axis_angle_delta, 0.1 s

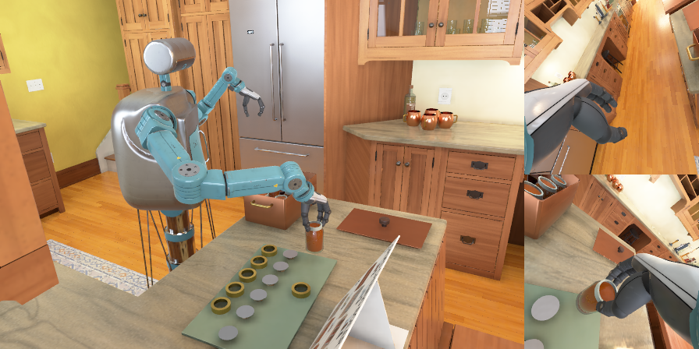R 533 -369 140, 0 0 -100, 78 62 0, 40, tips 15 18 124, 24 73 125, 6 73 125. L 326 473 323, 0 0 -100, -99 -15 0, 44, tips 15 -18 124, 24 -76 125, 6 -76 126. Base. Camera 408 -1462 735, -3 93 -36, 100 1 -5

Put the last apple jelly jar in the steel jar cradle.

right position: -0.9 4.7 3.1; rotation: 0.00 0.00 1.00 5.6; gripper: 2.5; thumb: 0.3 3.4 -1.0; index: -0.2 -1.7 -0.4; middle: 0.0 -1.7 -0.6
left position: 0.0 0.1 0.0; rotation: -0.11 0.03 -0.99 0.2; gripper: 4.4; thumb: 0.0 0.0 0.0; index: 0.0 0.0 0.0
base: 0.0 0.0 0.0
